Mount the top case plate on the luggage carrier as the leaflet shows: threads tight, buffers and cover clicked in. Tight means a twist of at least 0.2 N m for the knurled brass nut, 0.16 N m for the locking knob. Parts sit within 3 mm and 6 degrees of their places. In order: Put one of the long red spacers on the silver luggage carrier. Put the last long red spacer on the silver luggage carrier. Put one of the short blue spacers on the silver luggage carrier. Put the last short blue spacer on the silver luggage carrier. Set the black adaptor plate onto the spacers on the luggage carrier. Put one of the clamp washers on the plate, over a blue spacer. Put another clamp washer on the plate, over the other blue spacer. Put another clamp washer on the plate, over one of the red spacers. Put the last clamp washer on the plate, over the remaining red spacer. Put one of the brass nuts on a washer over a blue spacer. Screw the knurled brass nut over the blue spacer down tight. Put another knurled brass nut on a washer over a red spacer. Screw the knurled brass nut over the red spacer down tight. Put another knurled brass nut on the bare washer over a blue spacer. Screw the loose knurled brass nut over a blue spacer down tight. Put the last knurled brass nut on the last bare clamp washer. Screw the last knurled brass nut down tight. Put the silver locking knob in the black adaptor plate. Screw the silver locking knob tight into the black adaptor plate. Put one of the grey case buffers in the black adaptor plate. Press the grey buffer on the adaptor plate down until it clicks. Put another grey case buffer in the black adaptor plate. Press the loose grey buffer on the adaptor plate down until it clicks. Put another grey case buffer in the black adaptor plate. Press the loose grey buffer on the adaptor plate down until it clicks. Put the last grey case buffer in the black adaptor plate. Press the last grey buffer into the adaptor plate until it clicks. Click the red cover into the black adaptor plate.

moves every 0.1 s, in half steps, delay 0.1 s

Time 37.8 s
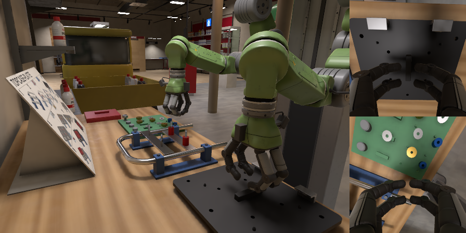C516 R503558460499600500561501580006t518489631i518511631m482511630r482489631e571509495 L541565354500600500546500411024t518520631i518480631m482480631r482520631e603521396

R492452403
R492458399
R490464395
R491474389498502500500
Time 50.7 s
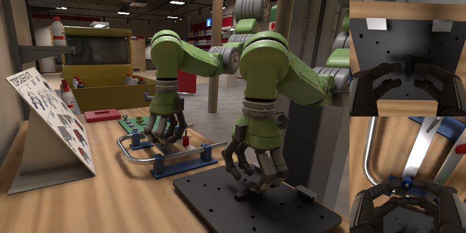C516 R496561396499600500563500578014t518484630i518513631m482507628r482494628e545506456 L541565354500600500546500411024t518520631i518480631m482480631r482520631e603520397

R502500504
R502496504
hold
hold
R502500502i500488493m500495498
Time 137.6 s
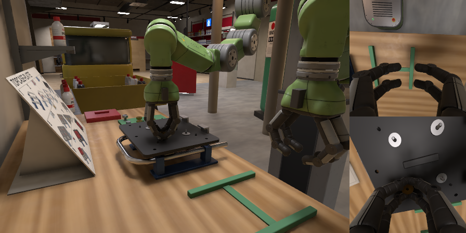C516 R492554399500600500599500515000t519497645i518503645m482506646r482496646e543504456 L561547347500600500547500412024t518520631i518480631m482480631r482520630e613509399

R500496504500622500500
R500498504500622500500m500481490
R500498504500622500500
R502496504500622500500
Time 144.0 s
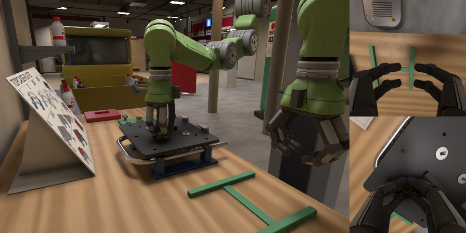C516 R492554399500600500541500591000t519493646i518503645m482506646r482495646e543501457 L561547347500600500547500412024t518520631i518480631m482480631r482520630e613509399

R500498502500622500500
R500498502500622500500
R502496502500624500500
R502496502500622500500
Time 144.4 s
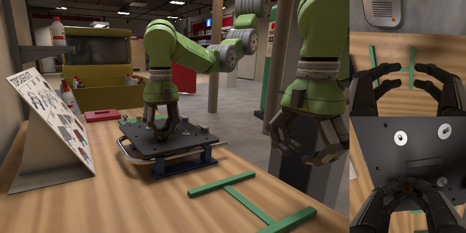C516 R492554399500600500599500515000t519493646i518503646m482506646r482495645e543505456 L561547347500600500547500412024t518520631i518480631m482480631r482520630e613509399

R500498502500622500500
R500498502500622500500
R502498502500622500500
R502498504500624500500
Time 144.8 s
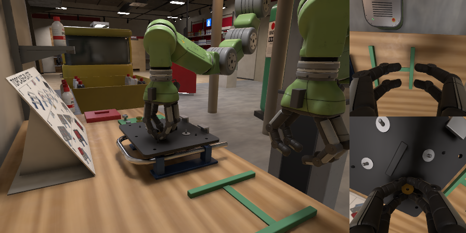C516 R492554399500600500574500433000t519493646i518503646m482506646r482495645e543507456 L561547347500600500547500412024t518520631i518480631m482480631r482520630e613509399

R500498504500624500500
R500498504500622500500
R502496504500622500500
R502498504500622500500
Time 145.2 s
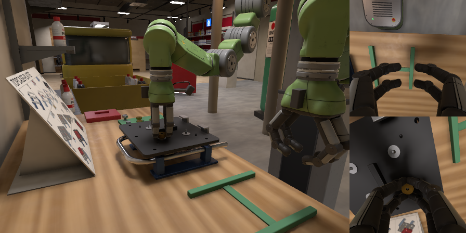C516 R492554399500600500506500400000t519493646i518504646m482506646r482495645e542508456 L561547347500600500547500412024t518520631i518480631m482480631r482520630e613509399

R502498504498622500500
R502496504498622500500
R502496504500622500500
R502498502500624500500
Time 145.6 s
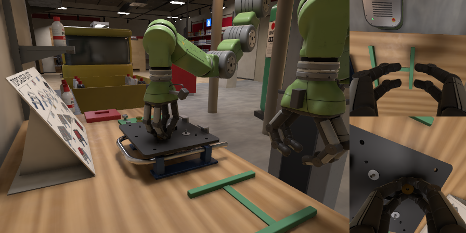C516 R492554399500600500419500441000t519493646i518504646m482506646r482495645e542509455 L561547347500600500547500412024t518520631i518480631m482480631r482520630e613509399

R502498502500614500500
R502496504498572500500
R502498504500528500500
R502498502500506500500
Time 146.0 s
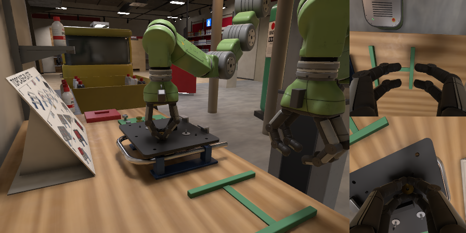C516 R492554399500600500400500491000t519493646i518504646m482506646r482495645e542510455 L561547347500600500547500412024t518520631i518480631m482480631r482520630e613509399

hold
hold
R502498504500496500500m500481490
R502498504500494500500t500507496i500489494m500487493r500511494
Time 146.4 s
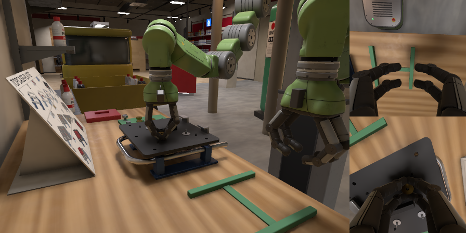C516 R492554399500600500400500492000t519493646i518504646m482506646r482495645e542510455 L561547347500600500547500412024t518520631i518480631m482480631r482520630e613509399

R502498502500492500500t500499499i500501499m500499498r500500499
R502496502500484500500t500494501i500510501m500508501r500492501
R502496502500444500500t500494501i500511501m500508501r500492501
R502498502500404500500i500511501m500507501r500491501
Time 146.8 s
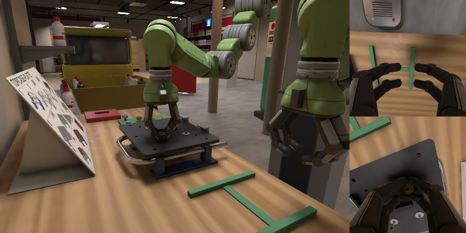C516 R492554399500600500402500481003t519489646i518508646m482509646r482491646e542510455 L561547347500600500547500412024t518520631i518480631m482480631r482520630e613509399

R502500504500382500500i500506500
R502498504500378500500i500501500r500498500
R500498502498376500500
R502498502500376500500r500501500
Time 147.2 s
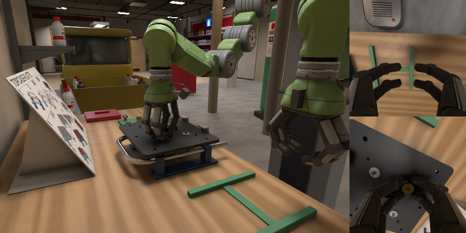C516 R492554399500600500449500414013t519486647i518516646m482514647r482485646e542509455 L561547347500600500547500412024t518520631i518480631m482480631r482520630e613509399

R502498502500378500500
R502498502500378500500
R502498504500376500500
R502498504500376500500
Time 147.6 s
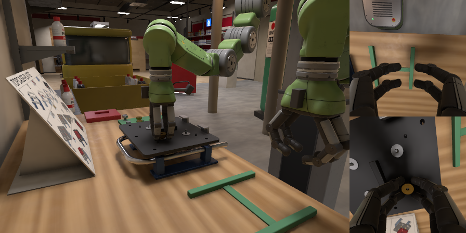C516 R492554399500600500545500411013t519486647i518515646m482514647r482485646e542507456 L561547347500600500547500412024t518520631i518480631m482480631r482520630e613509399

R502500502500378500500
R500498502500378500500
R500498502500378500500
R502498502500378500500
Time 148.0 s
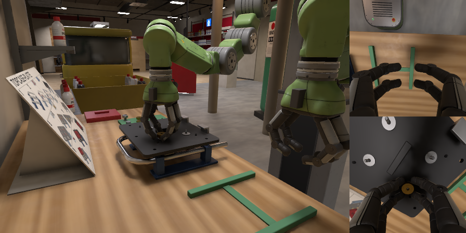C516 R492554399500600500595500468013t519486647i518515646m482514647r482485646e542506456 L561547347500600500547500412024t518520631i518480631m482480631r482520630e613509399

R502498502500378500500
R502498502500376500500
R502498504500376500500
R502498502498378500500
